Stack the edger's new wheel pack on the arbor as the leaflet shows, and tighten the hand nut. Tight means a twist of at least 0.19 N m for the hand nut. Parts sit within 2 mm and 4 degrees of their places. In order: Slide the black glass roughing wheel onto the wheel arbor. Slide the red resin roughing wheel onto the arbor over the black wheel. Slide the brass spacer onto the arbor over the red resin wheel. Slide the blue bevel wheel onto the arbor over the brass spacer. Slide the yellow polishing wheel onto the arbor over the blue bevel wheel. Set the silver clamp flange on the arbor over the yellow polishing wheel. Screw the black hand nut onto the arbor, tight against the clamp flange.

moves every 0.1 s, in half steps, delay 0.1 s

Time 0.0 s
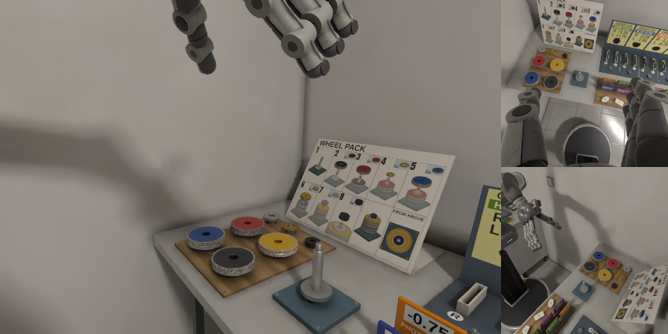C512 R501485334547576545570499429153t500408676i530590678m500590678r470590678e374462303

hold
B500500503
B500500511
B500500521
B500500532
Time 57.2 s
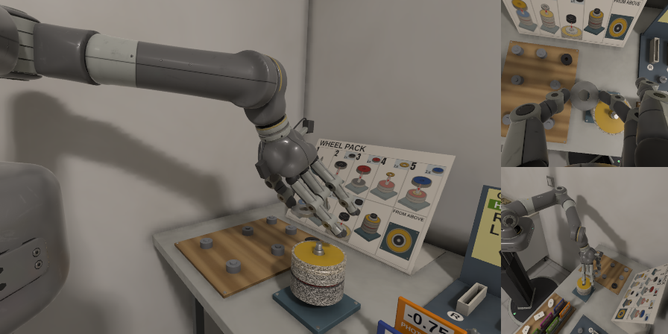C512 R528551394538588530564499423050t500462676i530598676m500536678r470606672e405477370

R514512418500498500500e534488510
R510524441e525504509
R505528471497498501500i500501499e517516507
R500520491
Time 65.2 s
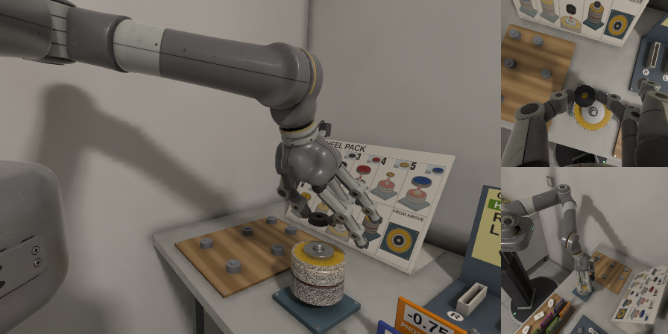C512 R534552384530589535576500435036t500470676i530599675m500529678r470596676e417470373

R495518468
R500520488
hold
hold
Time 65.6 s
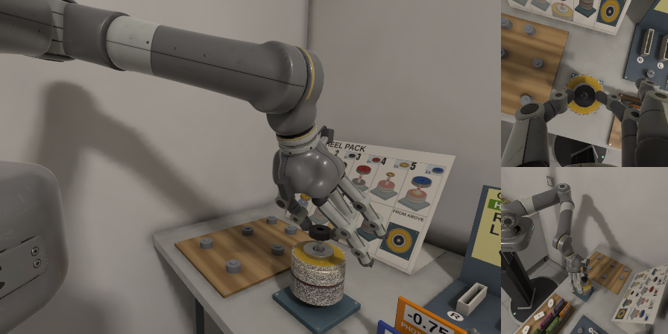C512 R532554372530589533574500433036t500470676i530598676m500529678r470594676e418470374

R498498499
hold
R499504502
R499508502
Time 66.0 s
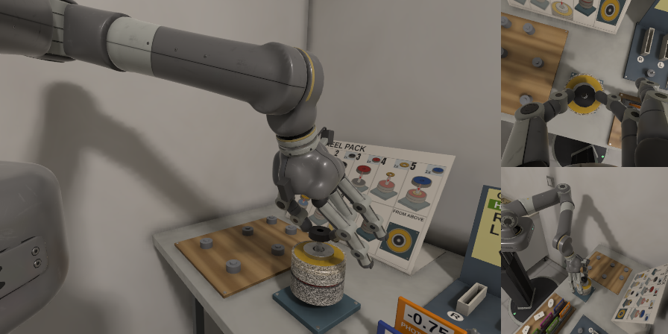C512 R532554372530589533574500433036t500470676i530598676m500529678r470594676e418470373

R499510502
R500510500
R500510500
R500508500
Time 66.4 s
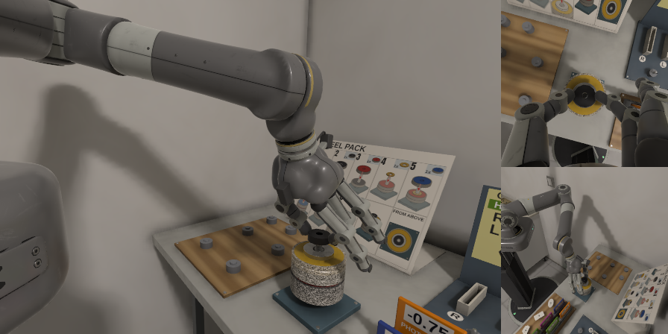C512 R532556373530589533574500433036t500470676i530598676m500529678r470594676e418471374

R500504500500506500500
R499502502500516500500
R499500502500524500500
R499500502500532500500e465528492
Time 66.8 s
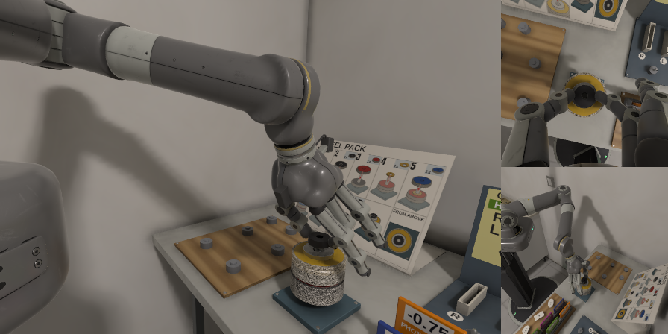C512 R532558373532589531570500429036t500470676i530597676m500529678r470594676e416473373

R498500503500536500500
R498500503501538498500
R499500502501536498500
R499500502500530500500
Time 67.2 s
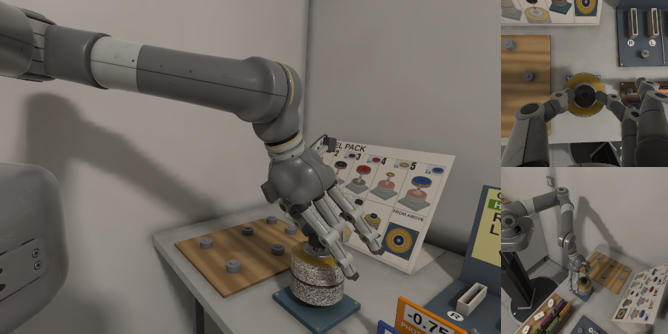C512 R532558373539589522549500413036t500470675i530597676m500529678r470594676e408478371

R499500502500522500500
hold
hold
hold
